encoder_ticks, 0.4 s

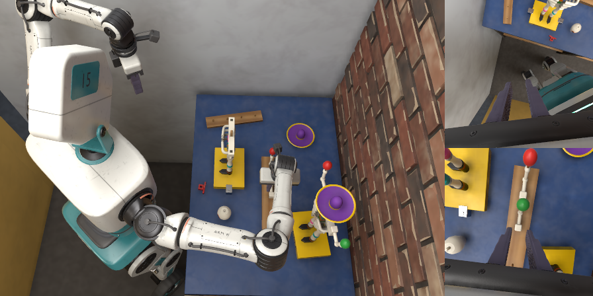R joints 106 63 -123 99 -85 65 -8, 469 -355 111, 7 6 -100, 67 -75 0, 31. L joints 141 34 -94 107 138 -101 53, 301 118 456, -1 0 -100, -39 -92 0, 30. Torso joints 393. Base. Camera -40 -561 1474, 33 30 -90, 69 -72 1
3249,2763,649,3176,1078,2787,1952,31,3655,2438,975,3266,3622,904,2648,30,393,0,0,2048

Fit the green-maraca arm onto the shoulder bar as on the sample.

3167,2738,638,3143,1046,2706,1956,31,3655,2438,975,3266,3623,904,2648,30,393,0,0,2048
